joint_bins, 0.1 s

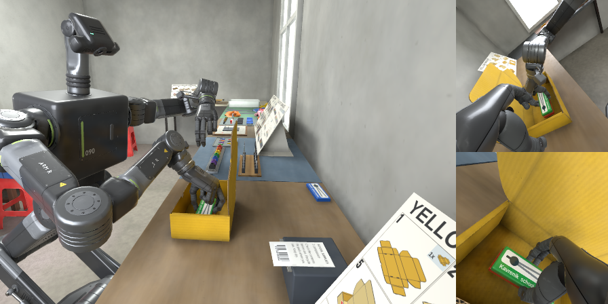R joints 74 17 -76 114 35 -95 72, 454 36 33, 0 0 -100, 97 24 0, 42, tips 15 14 124, 24 71 126, 6 71 125, -10 43 56, -22 42 50. L joints 87 77 -58 128 115 -63 -19, 369 193 194, 6 -16 -99, -34 93 -17, 60, tips 15 -9 124, 23 -84 126, 6 -84 125, -10 -40 66, -21 -39 59. Torso joints 191. Base. Camera 755 -638 421, -32 91 -28, 94 33 0

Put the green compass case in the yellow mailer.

128 128 128 128 128 128 128 107 126 108 132 129 139 131 128 137 131 128 128 128 128 128 128 128 128 128 128 128 128 128 160 128 128 128 128 128 128 128 128 128 128 128 128 128 128 128 128 128 128 128
